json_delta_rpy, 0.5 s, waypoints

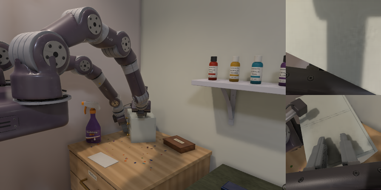R 658 14 156, 63 51 -58, 63 -78 0, 28. L 678 170 30, 46 13 -88, -49 -79 -38, 28. Camera -141 -693 436, 74 65 -16, 66 -75 1

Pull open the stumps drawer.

{"right": {"position": {"x": -1.5, "y": -0.1, "z": -4.8}, "rotation": {"roll": -0.1, "pitch": 0.8, "yaw": -0.1}}, "left": {"position": {"x": -0.1, "y": 0.8, "z": -0.4}, "grip": 0.11}}
